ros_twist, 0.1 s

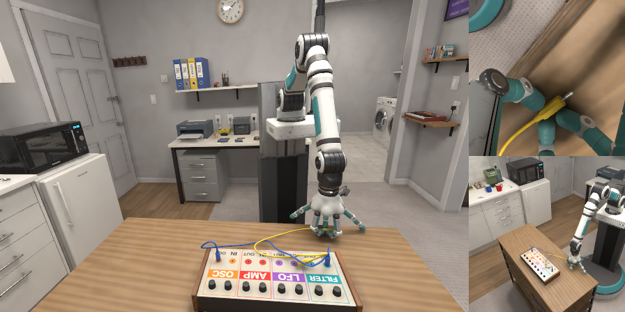R 584 -63 1, 0 0 -100, 88 -47 0, 19, tips 0 -17 133, 113 -37 129, 11 14 133, -10 14 133, -113 -36 129. Base. Camera 1172 -397 505, -94 7 -33, 10 99 -7

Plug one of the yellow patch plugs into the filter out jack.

twist: {linear: {x: 0.000, y: 0.000, z: 0.000}, angular: {x: 0.00, y: 0.00, z: 0.00}}
gripper: {position: 0.010}
thumb: {thumb_x: 0.000, thumb_y: 0.018, thumb_z: 0.000}
index: {index_x: 0.000, index_y: 0.000, index_z: 0.000}
middle: {middle_x: -0.014, middle_y: -0.018, middle_z: 0.002}
ring: {ring_x: 0.014, ring_y: -0.021, ring_z: 0.002}
little: {little_x: 0.000, little_y: 0.000, little_z: 0.000}
cmd_vel: {linear: {x: 0.000, y: 0.000}, angular: {z: 0.00}}
